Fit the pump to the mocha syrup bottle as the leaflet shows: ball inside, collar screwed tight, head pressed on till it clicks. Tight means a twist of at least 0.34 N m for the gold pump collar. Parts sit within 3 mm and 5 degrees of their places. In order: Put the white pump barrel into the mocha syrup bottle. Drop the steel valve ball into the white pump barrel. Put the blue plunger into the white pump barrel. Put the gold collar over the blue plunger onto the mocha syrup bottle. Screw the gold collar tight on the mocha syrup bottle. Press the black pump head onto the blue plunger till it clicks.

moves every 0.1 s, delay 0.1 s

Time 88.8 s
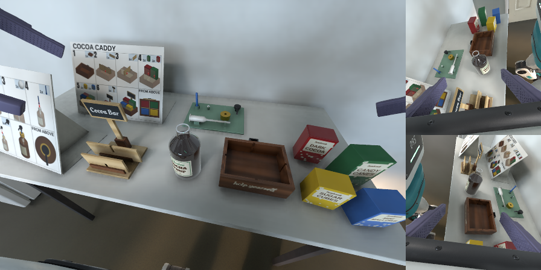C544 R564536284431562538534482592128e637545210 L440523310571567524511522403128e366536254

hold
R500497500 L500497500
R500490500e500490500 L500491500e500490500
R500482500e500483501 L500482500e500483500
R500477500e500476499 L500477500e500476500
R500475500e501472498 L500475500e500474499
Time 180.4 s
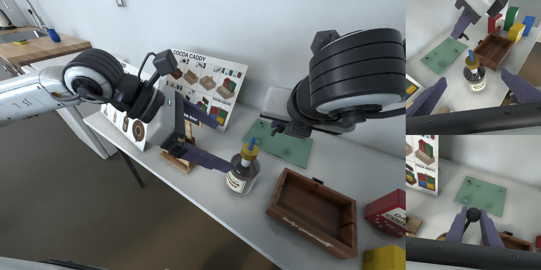C544 R552562326528575560591500458030e604496266 L513566312575566510513500401128e391539295

R463485480500511500500
R471495486500508500500
R480503491500505500500e472493507
R489507495
R496507498
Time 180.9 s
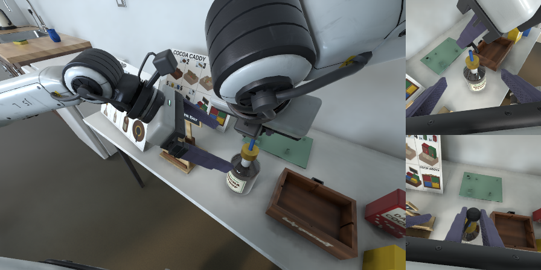C544 R535557316538575554582500442030e582488273 L513566312575566510513500401128e391539295

R500505500499500501500
hold
hold
hold
R500501500
R500502500500501500500
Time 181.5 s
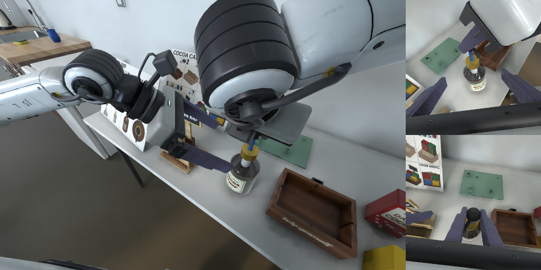C544 R534559316538576553581500442030e581489274 L513566312575566510513500401128e391539295

R500504500
R500505500
R500505500
R500505500
R499505500
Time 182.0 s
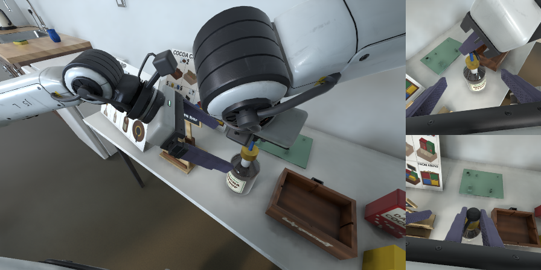C544 R534561316538576553581500441030e580489275 L513566312575566510513500401128e391539295

R500506500
R500507500
R500506500
R500500500500500500500
hold
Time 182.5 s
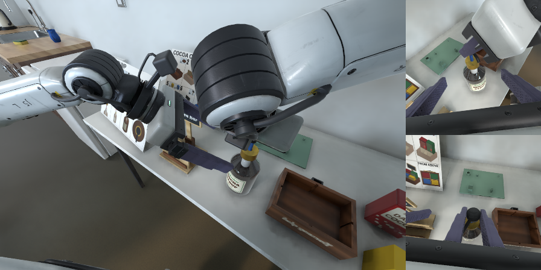C544 R534563316539575554581501441030e579490276 L513566312575566510513500401128e391539295

hold
hold
hold
hold
R501500500499500500500
R501502500
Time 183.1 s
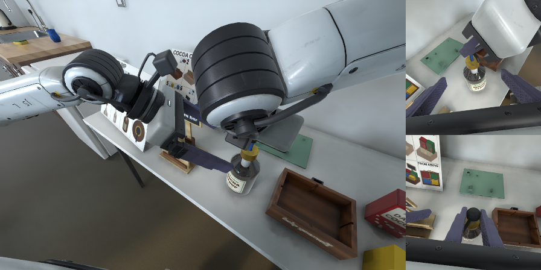C544 R534562316539575554581500441030e580490275 L513566312575566510513500401128e391539295

R500504500
R500507499
R500509499
R500511499
R500512500498500500500
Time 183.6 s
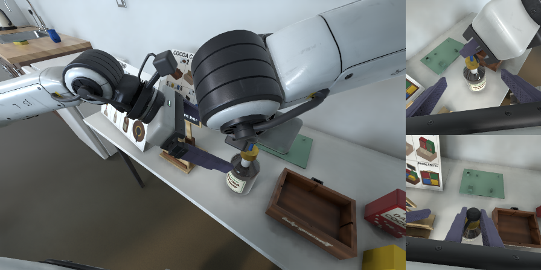C544 R534563316539575554581501441030e580490276 L513566312575566510513500401128e391539295

hold
hold
R501506500
R501504499
R501502500
R501500500
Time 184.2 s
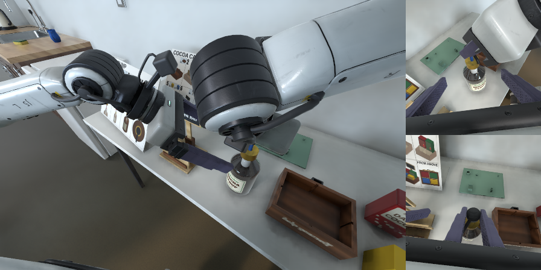C544 R534564316539575554581500441030e579491276 L513566312575566510513500401128e391539295

hold
hold
hold
R500500500500500500516
hold
hold
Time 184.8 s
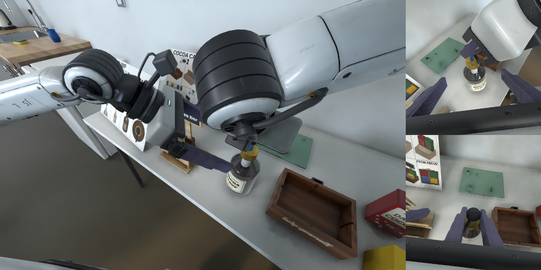C544 R534564316539576553581500441030e580491276 L513566312575566510513500401128e391539295

hold
R500498499
R499495499
R499490499
R498484499
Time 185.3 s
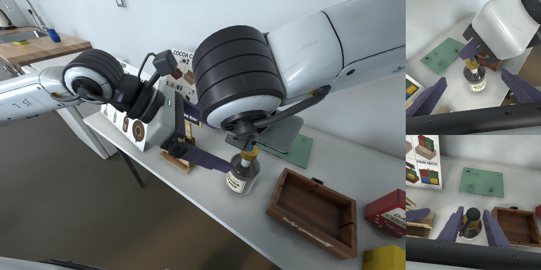C544 R534563316539576553581500441046e580490276 L513566312575566510513500401128e391539295

R499479498
R501476497
R507477496e508486485
R517481496e514482478
R527485494e525489477
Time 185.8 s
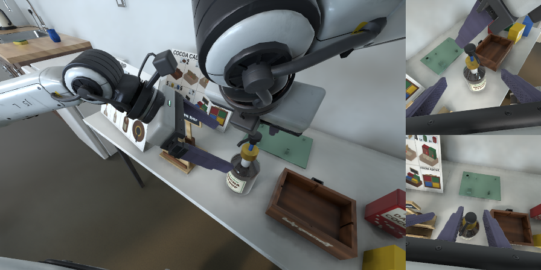C544 R535552314539576553581500441046e582485270 L513566312575566510513500401128e391539295

R536489493e535499478
R540491493e539504478
R539492493
R532493494
R522496496
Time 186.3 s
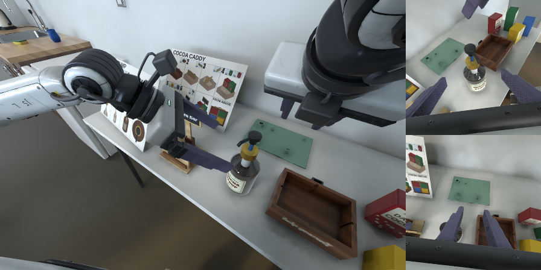C544 R553545311538576553581500441046e600484258 L513566312575566510513500401128e390539295

R512498498
hold
hold
hold
hold
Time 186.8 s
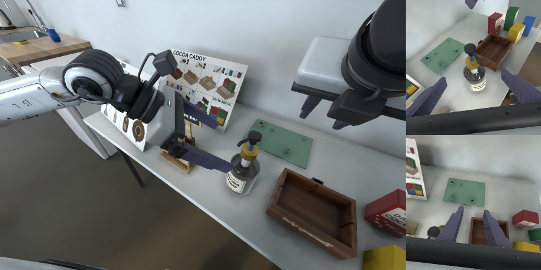C544 R560544310538576553581500441046e606486254 L513566312575566510513500401128e391539295

hold
hold
hold
hold
hold
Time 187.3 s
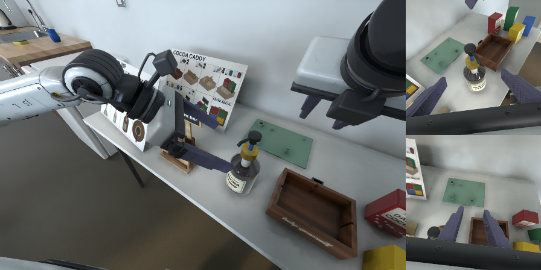C544 R560544310539576553581500441046e606486254 L513566312575566510513500401128e391539295

hold
hold
hold
hold
hold
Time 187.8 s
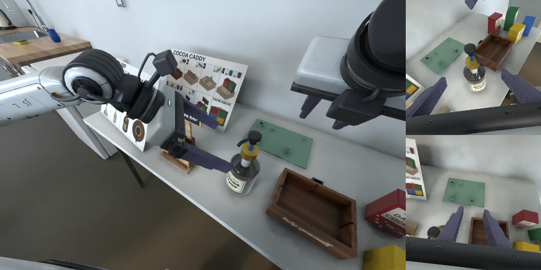C544 R560544310539576553581500441046e606486254 L513566312575566510513500401128e391539295

done
